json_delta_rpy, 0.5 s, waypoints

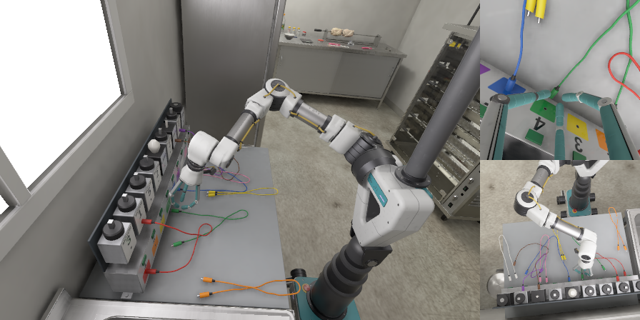R 706 -98 57, 29 3 -96, -5 100 2, 19, tips 0 -26 200, 10 5 199, -10 5 199. Base. Camera 533 520 781, -4 -79 -61, -100 -2 9

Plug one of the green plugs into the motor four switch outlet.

{"arm": {"position": {"x": 6.9, "y": 3.1, "z": 1.5}, "rotation": {"roll": 0.3, "pitch": -5.0, "yaw": -4.5}, "thumb": {"thumb_x": 0.0, "thumb_y": -0.2, "thumb_z": 0.0}, "index": {"index_x": -0.4, "index_y": 0.0, "index_z": 0.8}, "middle": {"middle_x": 0.3, "middle_y": -0.1, "middle_z": 0.0}}}
